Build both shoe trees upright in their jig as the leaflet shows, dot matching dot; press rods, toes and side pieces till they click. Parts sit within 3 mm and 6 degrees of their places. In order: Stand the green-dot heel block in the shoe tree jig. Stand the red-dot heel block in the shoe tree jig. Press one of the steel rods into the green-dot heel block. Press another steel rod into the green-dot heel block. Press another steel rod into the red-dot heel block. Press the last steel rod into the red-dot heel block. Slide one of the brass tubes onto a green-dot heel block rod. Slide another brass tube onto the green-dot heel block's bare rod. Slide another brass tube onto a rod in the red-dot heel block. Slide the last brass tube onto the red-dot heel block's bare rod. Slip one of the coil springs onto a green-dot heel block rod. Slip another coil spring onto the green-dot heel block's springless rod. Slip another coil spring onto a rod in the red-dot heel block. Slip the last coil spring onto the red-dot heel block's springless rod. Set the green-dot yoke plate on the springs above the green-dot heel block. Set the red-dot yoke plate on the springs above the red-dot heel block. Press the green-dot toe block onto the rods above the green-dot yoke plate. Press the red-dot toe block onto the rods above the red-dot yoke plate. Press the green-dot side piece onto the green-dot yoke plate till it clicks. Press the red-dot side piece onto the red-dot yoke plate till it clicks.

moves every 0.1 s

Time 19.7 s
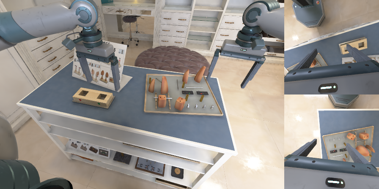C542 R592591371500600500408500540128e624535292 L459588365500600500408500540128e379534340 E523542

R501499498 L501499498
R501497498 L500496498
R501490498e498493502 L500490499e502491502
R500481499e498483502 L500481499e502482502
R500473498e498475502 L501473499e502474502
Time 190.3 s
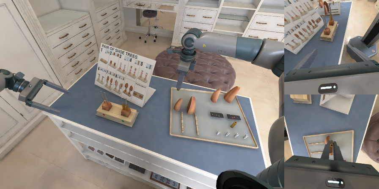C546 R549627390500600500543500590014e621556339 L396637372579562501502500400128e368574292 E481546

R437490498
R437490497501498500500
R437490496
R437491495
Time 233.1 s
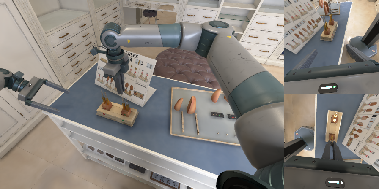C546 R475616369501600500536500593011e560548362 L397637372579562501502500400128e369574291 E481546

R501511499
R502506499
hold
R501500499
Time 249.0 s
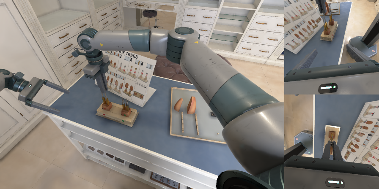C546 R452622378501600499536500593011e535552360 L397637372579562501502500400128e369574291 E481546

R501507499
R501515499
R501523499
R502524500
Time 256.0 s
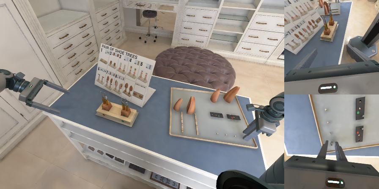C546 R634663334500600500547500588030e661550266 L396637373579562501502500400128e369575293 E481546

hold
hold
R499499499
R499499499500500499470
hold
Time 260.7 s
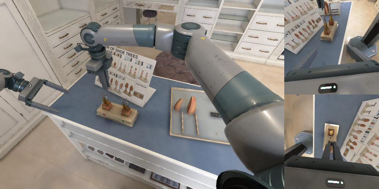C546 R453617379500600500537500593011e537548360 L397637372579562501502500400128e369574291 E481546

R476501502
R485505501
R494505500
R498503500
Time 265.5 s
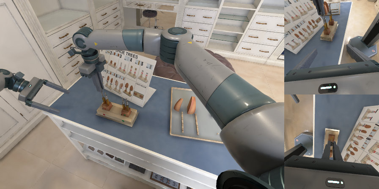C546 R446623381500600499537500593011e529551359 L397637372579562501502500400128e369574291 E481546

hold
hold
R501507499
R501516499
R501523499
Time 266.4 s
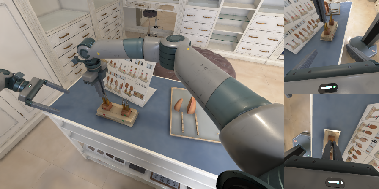C546 R447633381500600500537500593011e529557359 L397637372579562501502500400128e369574291 E481546

R501504499500500500512
hold
hold
hold
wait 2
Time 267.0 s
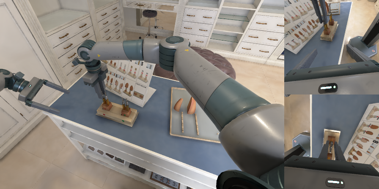C546 R446635381500600500537500593023e529558358 L397637372579562501502500400128e369574291 E481546

R502489499500499500500
R504477499
R512463499500499500500
R523458498500498500500
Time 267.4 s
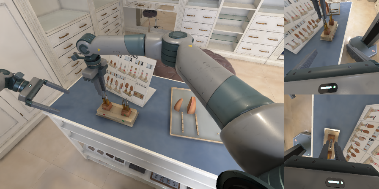C546 R449626380500600500535500594023e531554359 L397637372579562501502500400128e369574291 E481546

R540465497
R553478496500498500500
R562492495500498500500
R565500495499498500500
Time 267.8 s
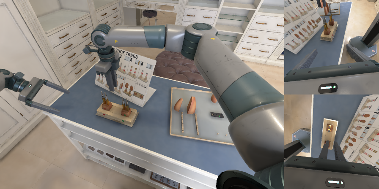C546 R467619379500600501533499594023e548549362 L397637372579562501502500400128e369574291 E481546

R565505495499498500500
R565507495499498499500
R565508495499498499500
R565508495499498499525
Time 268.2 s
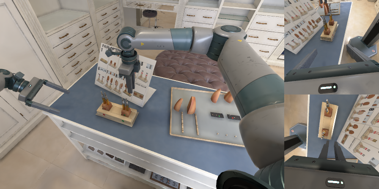C546 R490622378500600501530500595024e571551361 L397637372579562501502500400128e369574291 E481546

R565508495
R565507495500498500500e557502485
R564507495500498500500
R564506495
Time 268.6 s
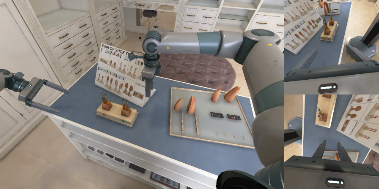C546 R510624376499600501528499596048e593551355 L397637372579562501502500400128e368574291 E481546

R563507495499498499500
R564507495499498499500
R563507495
R563506495500498500500
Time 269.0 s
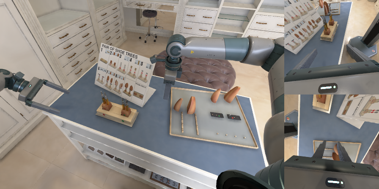C546 R535627375500600500526500597048e613553345 L396637372579562501502500400128e368574292 E481546

R563506495e547500466
R564506495500498499500e542499466
R563506495500498499500e540500464
R563507494e539500462
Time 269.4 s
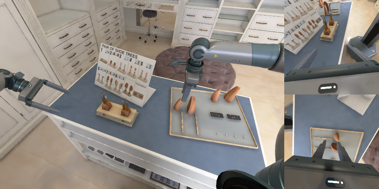C546 R558630373500600500523500597048e630553332 L396637372579562501502500400128e368574292 E481546

R563507495500498500500
R563506495500498500500
R563506495500498500500
R563506494500498499500
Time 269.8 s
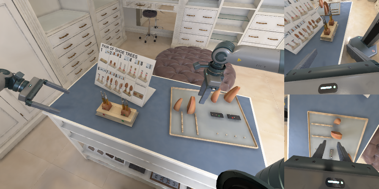C546 R581632372499600500521500598048e643553316 L396637372579562501502500400128e368574292 E481546

R563507495500498499500
R562509495
R560515495500498500500
R554522495
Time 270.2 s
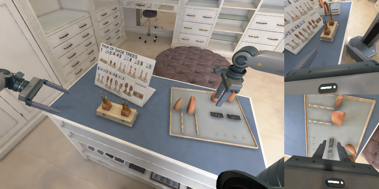C546 R604637370499600500518500598048e651553302 L396637372579562501502500400128e368574292 E481546

R538533496500498499500
R520540498
R507536499
R501525500
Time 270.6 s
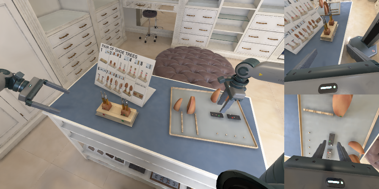C546 R611650370500600500517500599048e652555300 L396637372579562501502500400128e368574292 E481546

R499513499
R499505498501500500500
hold
hold
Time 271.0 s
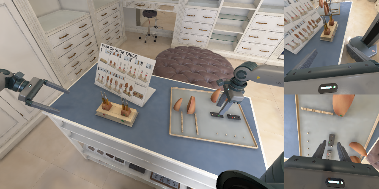C546 R611653370500600500517500599048e652555301 L396637372579562501502500400128e368574292 E481546

hold
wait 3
R498498498
R497498498
hold
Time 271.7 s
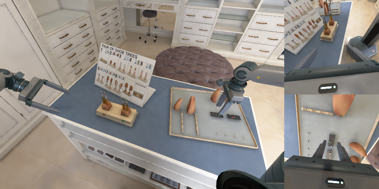C546 R611653370500600500517500599048e652555300 L396637372579562501502500400128e368574292 E481546

hold
hold
R499508499
R498518499
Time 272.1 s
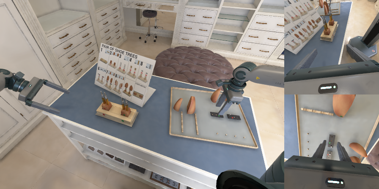C546 R611655370500600500517500599048e652555301 L396637372579562501502500400128e368574292 E481546

R498526499
R498528499500501500500
R499524499
R499517499
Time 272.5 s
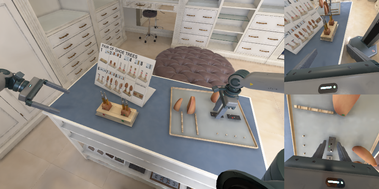C546 R610664370500600500518500598048e650558304 L396637372579562501502500400128e368574292 E481546

R500508499
R499502499
hold
hold
R499499499500500500471
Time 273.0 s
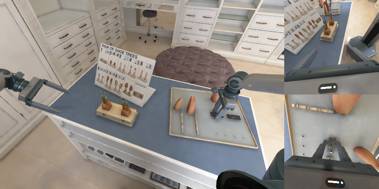C546 R610666370500600500518500598048e649558305 L396637372579562501502500400128e368574292 E481546

hold
hold
hold
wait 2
R500488498
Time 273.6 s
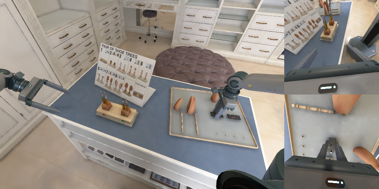C546 R610666370500600500518500598029e649558305 L396637372579562501502500400128e368574292 E481546

R498477498
R491463497
R481457495
R465460491500501500500
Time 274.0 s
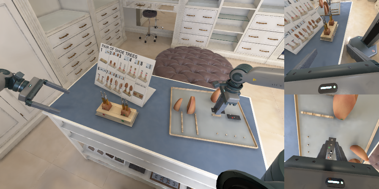C546 R606653369500600500518500598029e651556302 L396636372579562501502500400128e368574292 E481546

R451469488500502500500e493496516
R442477486
R439480486500502500500
R439481486499502500500
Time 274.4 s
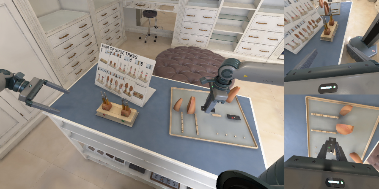C546 R586645365500600501521499598029e648555308 L396637372579562501502500400128e369574292 E481546

R439481487499502500500
R438481489500502500500e472500540
R438482490500502501500e470499540
R438481491500502501500e465498542
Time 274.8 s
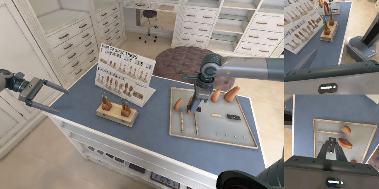C546 R563639361500600501523499597029e639556321 L396637372579562501502500400128e369574292 E481546

R438482493499503501500e461500543
R438481495e456499544
R437481496500502500500e452496544
R437481498500502500500
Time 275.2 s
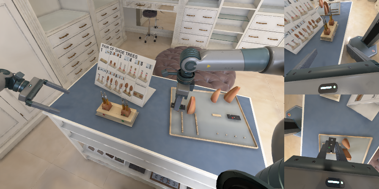C546 R541632360500600500526500597029e625555336 L396637372579562501502500400128e368574292 E481546

R438482499500502500500
R438482501500502500500
R438482503501502501500
R438481504501502501500e441491530
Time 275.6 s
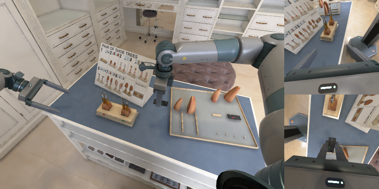C546 R519626361500600500529500596029e605553350 L396637372579562501502500400128e368574292 E481546

R439481506500502501500
R439482507500503500500
R439483508
R439483509501502500500
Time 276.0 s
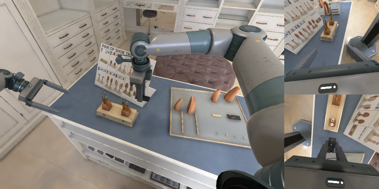C546 R497620364501600499532500595029e584550358 L397637372579562501502500400128e369574292 E481546

R441485509501502501500
R452496507
R467507505501501501500
R483515502
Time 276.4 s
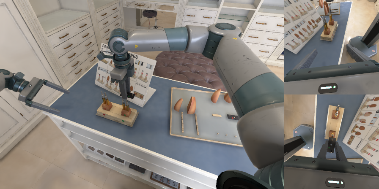C546 R480620367501600500533500594029e566549362 L397637372579562501502500400128e369574292 E481546

R494515501
R500511500
hold
hold
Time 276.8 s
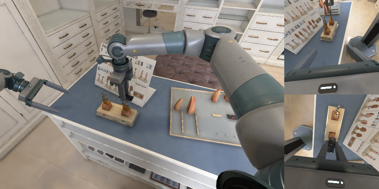C546 R479623367500600500533500594029e564552362 L397637372579562501502500400128e369574291 E481546

R501500499
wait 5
R502499499
R503499499
hold
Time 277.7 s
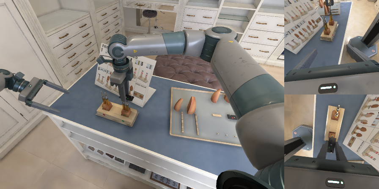C546 R480624367500600500533500594029e565552362 L397637372579562501502500400128e369574292 E481546

hold
hold
hold
R501501500499501500500
R501503501
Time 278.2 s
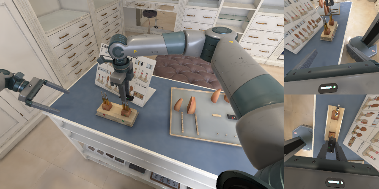C546 R480624368500600500534500594029e565552362 L397637372579562501502500400128e369574292 E481546

R501504501
R501504501500501501500
R500504500
R501504499e499502500
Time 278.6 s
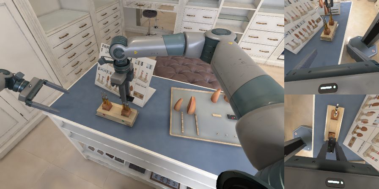C546 R480626368499600499535501594029e565553362 L397637372579562501502500400128e369574292 E481546

R501504499e498499500
R501504499e498501500
hold
hold
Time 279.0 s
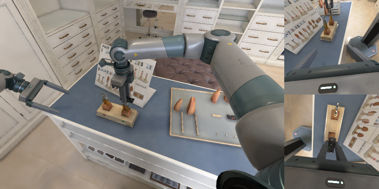C546 R480628368499600499535501594029e565554362 L397638372579562501502500400128e369575292 E481546

hold
hold
R501504499 Le503505504
R501509499
R501511499
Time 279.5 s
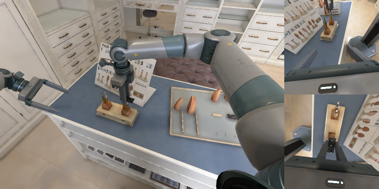C546 R480628368499600499535501594029e565554362 L397636372579562501502500400128e368574291 E481546

R501509499
R501506499
R501503499500500500512
hold
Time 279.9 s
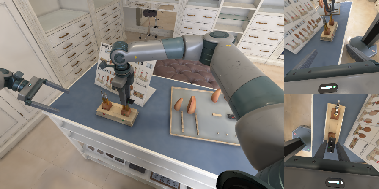C546 R480631368499600499535501594041e565555362 L397636372579562501502500400128e368573291 E481546

hold
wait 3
R504490498
R510481497
R527480494500499500500
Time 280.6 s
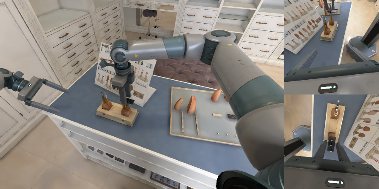C546 R481628368499600499535501594041e566554361 L397636372579562501502500400128e368574291 E481546

R544486491
R558495489500498500500
R563502489500498500500
R564507488500498500500
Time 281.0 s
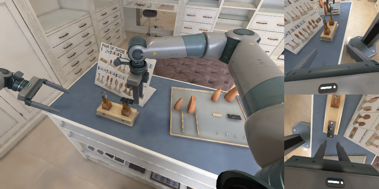C546 R499625365499600500533500594041e584553358 L397636372579562501502500400128e368574291 E481546

R564509488500498499500e557502480
R563508489500498499500e558502476
R563508490499498499507e557501473
R564508490499498500500
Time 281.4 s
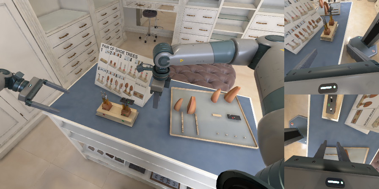C546 R521629361499600500531500595046e606554349 L397637372579562501502500400128e368574292 E481546

R564509491500498499500
R564508493500498499500
R564508494500498499500
R564508496500498500500
